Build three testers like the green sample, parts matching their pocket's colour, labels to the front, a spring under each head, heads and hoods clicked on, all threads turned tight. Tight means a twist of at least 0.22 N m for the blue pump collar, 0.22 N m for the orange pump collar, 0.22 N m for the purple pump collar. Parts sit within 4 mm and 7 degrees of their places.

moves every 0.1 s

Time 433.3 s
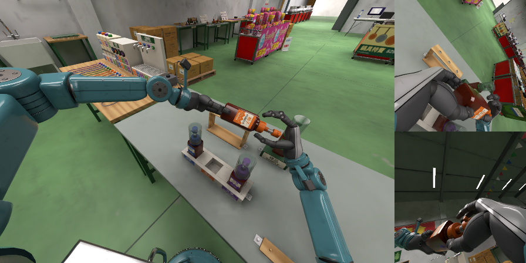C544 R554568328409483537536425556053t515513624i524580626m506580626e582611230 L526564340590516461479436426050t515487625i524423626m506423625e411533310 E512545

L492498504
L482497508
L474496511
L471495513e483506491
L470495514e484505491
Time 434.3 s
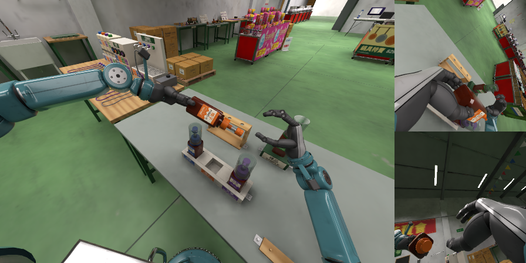C544 R555567328408490537531423556052t515513625i524580626m506580626e585610230 L497558341591516461479436426050t515488625i524423626m506423625e393537298 E512545

R511484494496500484500 L467489467e468497467
R513486492496500482500 L468490466t503466492i497518496m500518495
R515487492496500482500 L468489467
R516489491496499482500 L470490470
R516491491496499482500 L476492477
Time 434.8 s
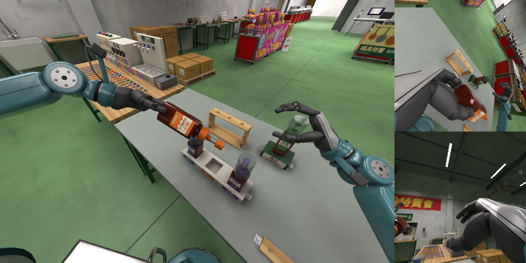C544 R562561323410524536504422562052t515513625i524580626m506580626e610596227 L480552325590516460479436426050t515488625i523423626m506423625e377537279 E512545

R516492491496499483500 L483494484
R516492491496499483500 L492497492
R516492491495499482500e532459493 L498499498
R516493492495499482500e528458493 L500500500
R515494491496498483500e521462495
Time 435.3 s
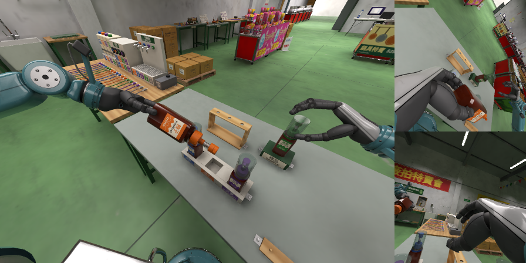C544 R571558318422555531479430569052t515513625i524580626m506580626e627575222 L477551321590516460478436426050t515488625i523423626m506423625e374537273 E512545

R515494491496498483500e516466496
R515495491495498483500
R515496491495498483500
R515496491495498482500
R515497491495498482500
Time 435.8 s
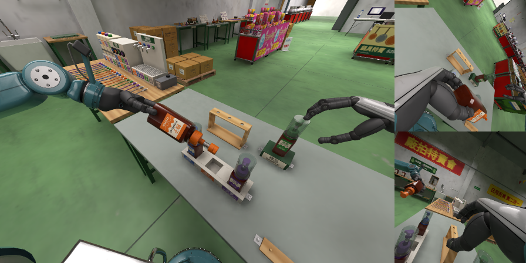C544 R580557313444579523455448573052t515513625i524580626m506580626e634559221 L477551321590516460478436426050t515488625i523423626m506423625e374537273 E512545

R515497492495498483500
R515498492494498483500
R515499491494497483500
R515501491494497483500
R515502491494497483500
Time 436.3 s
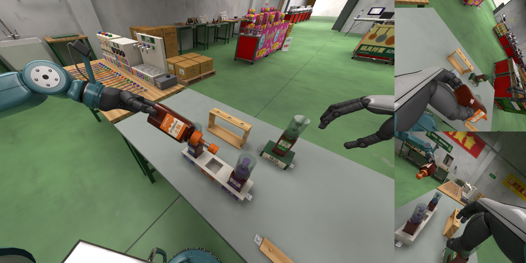C544 R590557308471595511439473574052t515513625i524580626m506580626e635552225 L477551321590516460478436426050t515488625i523423626m506423625e374537273 E512545

R514503492494497483500
R513505492494497483500
R510508494494498484500
R507510496495498485500
R503508498497498491500
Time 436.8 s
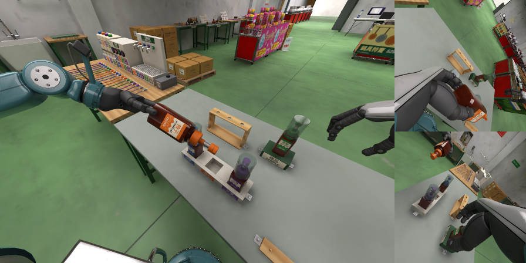C544 R597561304499600501432499573052t515513625i524580626m506580626e635550230 L477551321590516460478436426050t515488625i523423626m506423625e374537273 E512545

hold
hold
hold
L491507498502500503500
L482515495504500507500
L474522491505500511500
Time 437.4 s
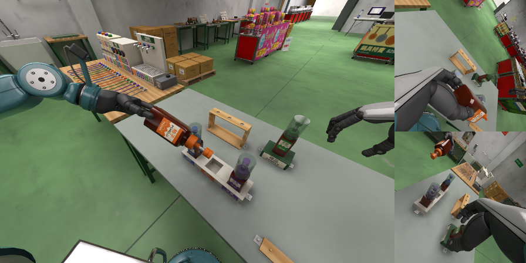C544 R597561304500600500431500573052t515513625i524580626m506580626e634550231 L473554320589521460482437425050t515488625i523423626m506423625e373538270 E512545

L471527490506500513500
L474526490510502511500
L478523492514504507500
L481522492516506505500
L482522492516507504500
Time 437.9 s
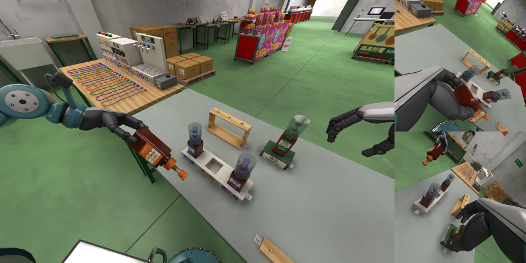C544 R597561304500600500431500573052t515513625i524580626m506580626e635550231 L460568315582544464488452413050t515488625i523423626m506423625e369539256 E512545

L483522492516508504500
L483522492516508504500e496505478
L484522492516508505500
L485522492515509505500
L485524491515509505500
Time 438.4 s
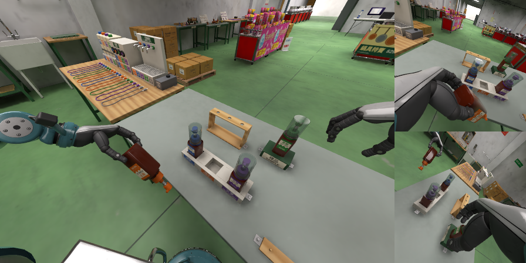C544 R597561304500600500431500573052t515513625i524580626m506580626e635550231 L451581311572561468477478405050t515488625i523423626m506423625e368541245 E512545

L485524491515510505500
L486524491514510505500
L487525492514510505500
L488525491513511506500
L488525491513512506500
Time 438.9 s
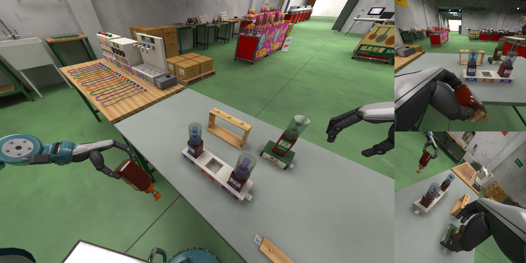C544 R597561304500600500431500573052t515513625i524580626m506580626e635550231 L443595307560575473460500408050t515488625i523423626m506423625e368542238 E512545

L489525491513512506500e500509492
L489526491512512506500
L490526491512513507500
L491526491511513507500
L491526491511513507500
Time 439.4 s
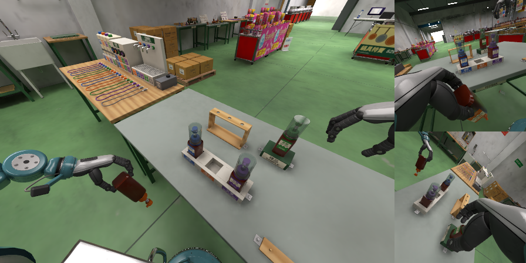C544 R597561304500600500431500573052t515513625i524580626m506580626e635550231 L437610302545587480439513422050t515488625i523423626m506423625e368546235 E512545

L491527491511514507500
L492527491510514507500t501466492m500517495e499498509
L493527492509514507500e498492515
L493528492509514508500e499493519
L494528491509514508500e499493519
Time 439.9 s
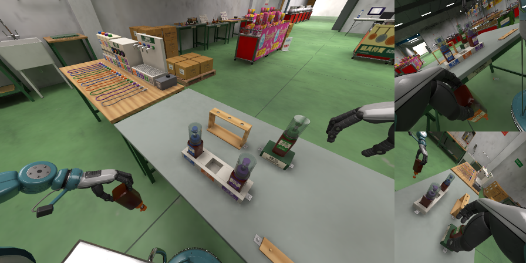C544 R597561304500600500431500573052t515513625i524580626m506580626e635550231 L432625298529595487420517443050t515488625i523423625m506423625e368545241 E512545

L494528491508514508500e500494521
L495528491507515508500e501497524
L495528492507515509500e502498525
L496528491507515509500e502499526
L496528491506515509500e505502526
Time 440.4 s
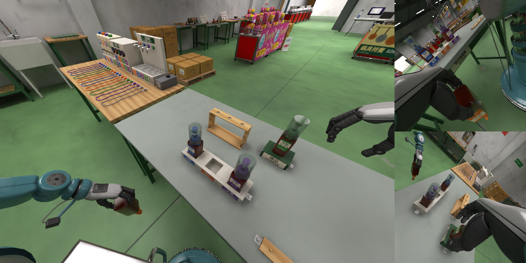C544 R597562304500600500431500573052t515513625i524580626m506580626e635550231 L428641293511599495405509469050t514488625i523423625m506423625e369543254 E512545

L497529491505515509500
L496530492504516507500
L496532491502517504500e510515524
L496534492501517502500e509520520
L497537489500518501500
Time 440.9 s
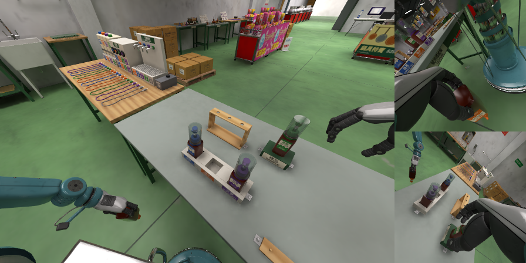C544 R597561304500600500431500573052t515513625i524580626m506580626e635550231 L426658289500600500400500499050t514488625i523423625m506423625e373550267 E512545

L497537490500518500500
L497536491500518500500
L498536490500518500500
L499536491500518500500
L499536491500519501500
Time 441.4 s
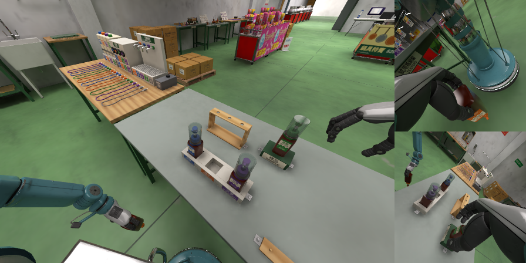C544 R597561304500600500431500573052t515513625i524580626m506580626e635550231 L425678283501600499405501533050t514488625i523423625m506423625e381566276 E512545

L499536491500519501500
L500536492500518500500
L501535492501517500500
L501530493501515501500
L501524495500512501500
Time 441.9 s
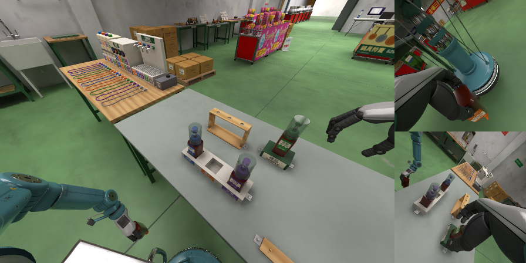C544 R597561304500600500431500573052t515513625i524580626m506580626e635550231 L425697279500600500421500562050t514488625i523423625m506423625e393582279 E512545

L501513497500507500500
L500504498
hold
Lt503466492
E498500
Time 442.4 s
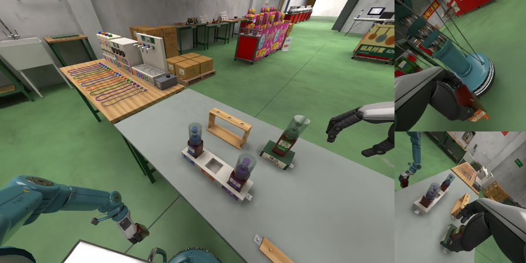C544 R597561304500600500431500573052t515513625i524580626m506580626e635550231 L425700278500600500425500566050t515488625i523423625m506423625e396585279 E512545

E486500
E461499
E430498
E399497
E374496
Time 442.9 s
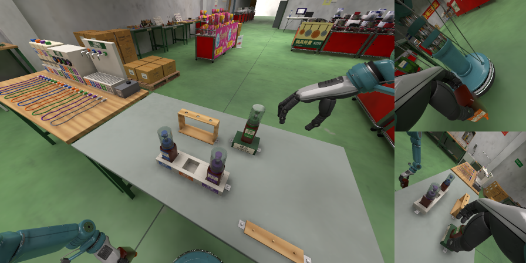C544 R568562331500600500412500547052t515513625i524580626m506580626e627550273 L414700251500600500408500539050t515488625i523423625m506423625e386586242 E493544

E356495
E347495
E347495
E357495
E376496
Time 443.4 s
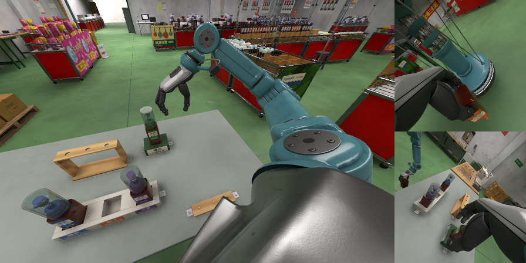C542 R475562347500600500405500468052t515513625i524580626m506580626e557551351 L427701180500600500409500459050t515488625i523423625m506423625e414586154 E447543

E403497
E436498
hold
hold
hold
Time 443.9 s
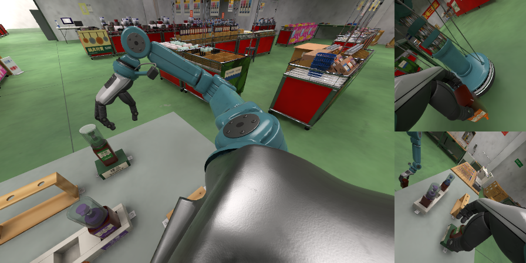C542 R443562334500600500418500442052t515513625i524580626m506580626e521551361 L444701161500600500424500435050t515488625i523423625m506423625e439586132 E430542

hold
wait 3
B499499500
B495496501
B490491503
B484486504
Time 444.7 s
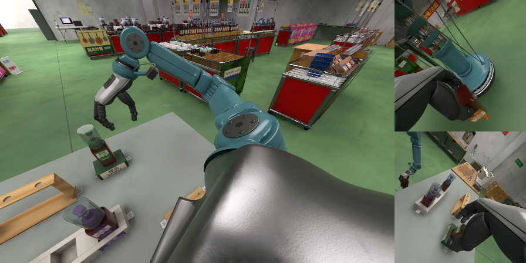C542 R443562334500600500419500442052t515513625i524580626m506580626e521551362 L445701161500600500424500435050t515488625i523423625m506423625e441586132 E430542

B479482505
B474478506
L500500500 B470474507
B466470509
B462466510
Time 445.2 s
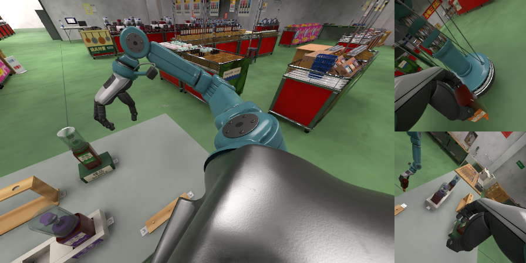C542 R443562334500600500419500442052t515513625i524580626m506580626e520551361 L445701161500600500424500435050t515488625i523423625m506423625e440586132 E430542

B458463510
B455461511
B453459512
B451457512
B449455512
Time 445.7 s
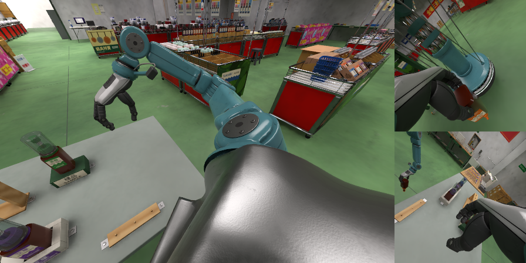C542 R443562334500600500419500442052t515513625i524580626m506580626e520551361 L445701161500600500424500435050t515488625i523423625m506423625e440586132 E430542

B448454513
B448453513
B448453513
B448454513
B449456513
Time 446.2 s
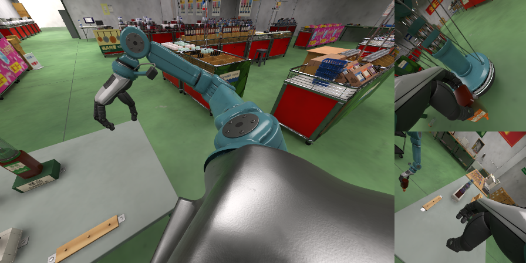C542 R443562334500600500419500442052t515513625i524580626m506580626e520551361 L445701160500600500424500435050t515488625i523423625m506423625e440586132 E430542

B451457512
B453458512
B455461511
B458464510
B462467509
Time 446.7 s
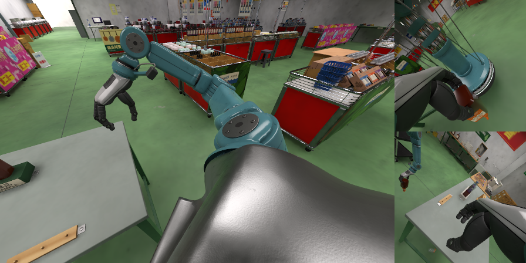C542 R442562334500600500419500442052t515513625i524580626m506580626e520551361 L444701160500600500424500435050t515488625i523423625m506423625e439586132 E430542

B466470509
B470474508
B475478506
B480482505
B484486504
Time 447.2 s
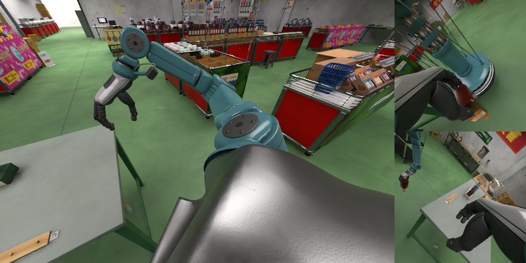C542 R442562334500600500419500442052t515513625i524580626m506580626e520551361 L444701161500600500424500435050t515488625i523423625m506423625e439586132 E430542

B489491503
B495496501
hold
hold
B500499501
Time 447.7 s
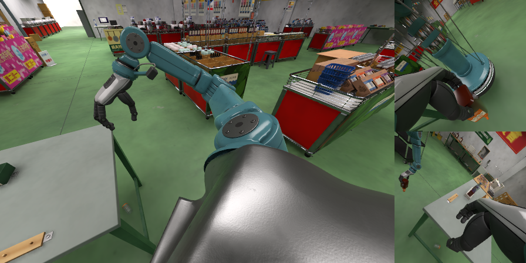C542 R443562334500600500419500442052t515513625i524580626m506580626e521551361 L445701161500600500424500435050t515488625i523423625m506423625e440586132 E430542

hold
B500498501
B500497501
hold
B500497501
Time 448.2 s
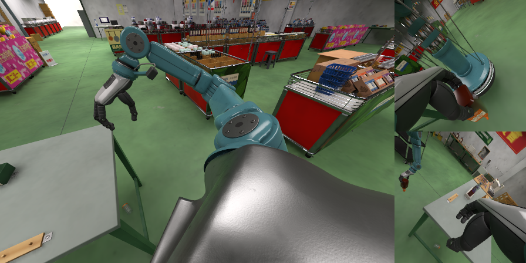C542 R443562334500600500419500442052t515513625i524580626m506580626e520551361 L445701160500600500424500435050t515488625i523423625m506423625e440586132 E430542

B500497502
B500497502
B500496502
B501496502
B501496502
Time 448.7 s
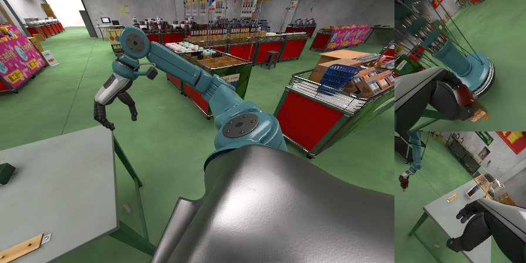C542 R443562334500600500419500442052t515513625i524580626m506580626e520551361 L444701161500600500424500435050t515488625i523423625m506423625e439586132 E430542

B500496502
B500496502
B500495502
B500495503
B501495503
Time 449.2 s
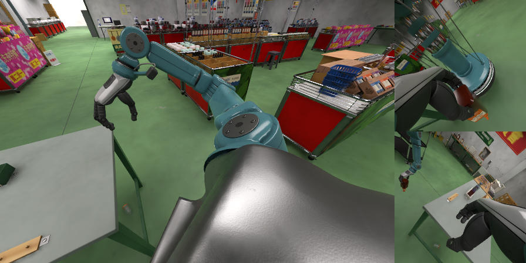C542 R443562334500600500419500442052t515513625i524580626m506580626e520551361 L445701160500600500424500435050t515488625i523423625m506423625e440586132 E430542

B501495502
B500495502
B500495503
B500494503
B501494503
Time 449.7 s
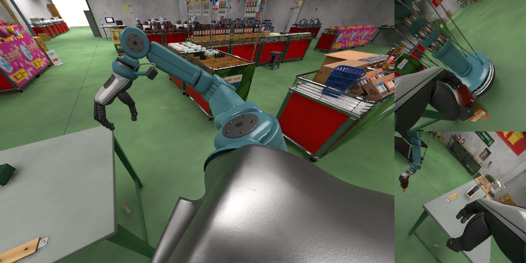C542 R443562334500600500419500442052t515513625i524580626m506580626e520551361 L445701161500600500424500435050t515488625i523423625m506423625e440586132 E430542

B501495503
B500495503
B500495502
B500495502
B501495503
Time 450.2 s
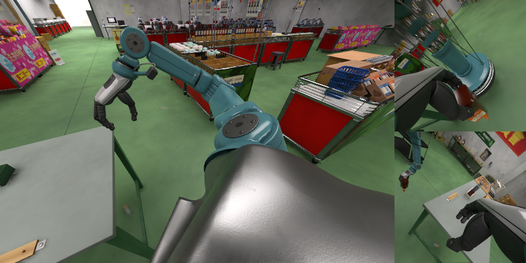C542 R443562334500600500419500442052t515513625i524580626m506580626e520551361 L444701160500600500424500435050t515488625i523423625m506423625e440586132 E430542

B501495503
B500496502
B500496502
B500496502
B500496502
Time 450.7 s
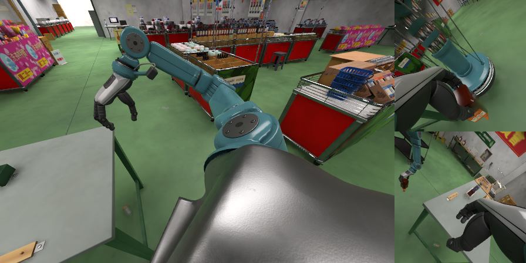C542 R443562334500600500419500442052t515513625i524580626m506580626e520551361 L445701161500600500424500435050t515488625i523423625m506423625e440586132 E430542

B500497502
B501497502
B501497502
B500497501
hold
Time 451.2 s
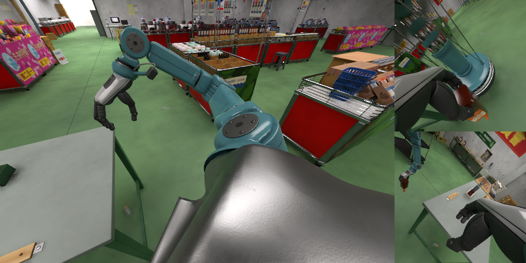C542 R443562334500600500419500442052t515513625i524580626m506580626e521551361 L445701160500600500424500435050t515488625i523423625m506423625e440586132 E430542

B500498501
hold
hold
B500499500
hold
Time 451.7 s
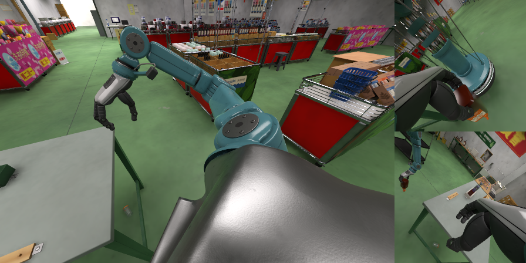C542 R443562334500600500419500442052t515513625i524580626m506580626e520551361 L445701161500600500424500435050t515488625i523423625m506423625e440586132 E430542

hold
hold
B500499501
hold
hold
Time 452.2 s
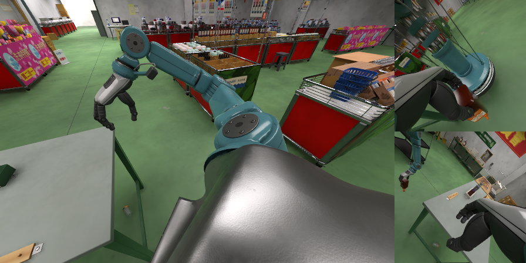C542 R443562334500600500419500442052t515513625i524580626m506580626e520551361 L445701161500600500424500435050t515488625i523423625m506423625e440586132 E430542

B500499500
hold
B500498501
B500498502
B501498502
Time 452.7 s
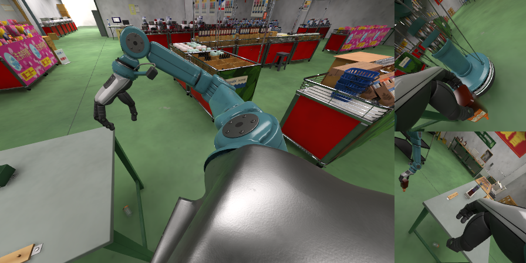C542 R443562334500600500419500442052t515513625i524580626m506580626e520551361 L444701160500600500424500435050t515488625i523423625m506423625e439586132 E430542

B501497501
B500497501
B500497502
B500496502
B500496502
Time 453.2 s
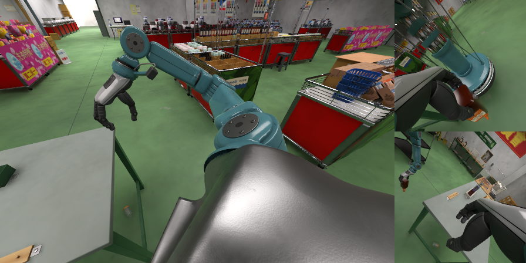C542 R443562334500600500419500442052t515513625i524580626m506580626e520551361 L445701161500600500424500435050t515488625i523423625m506423625e440586132 E430542

B500496502
B501496502
B501495502
B500495502
B500495503
